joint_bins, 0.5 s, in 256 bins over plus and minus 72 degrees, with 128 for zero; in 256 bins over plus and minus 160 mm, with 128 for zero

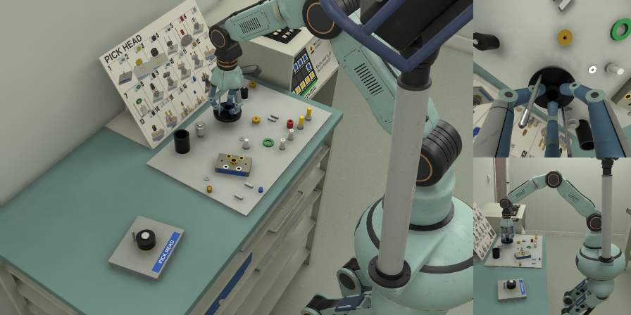R joints -3 35 82 -1 53 -112, 559 34 70, 1 0 -100, -44 90 0, 26, tips 0 -21 146, 19 12 146, -17 11 145. Torso joints 258. Base. Camera -285 889 1041, 49 -52 -70, -72 -69 1

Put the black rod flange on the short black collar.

117 121 134 126 130 180 20 128 133 124 123 125 122 133 125 123 128 128 128 128
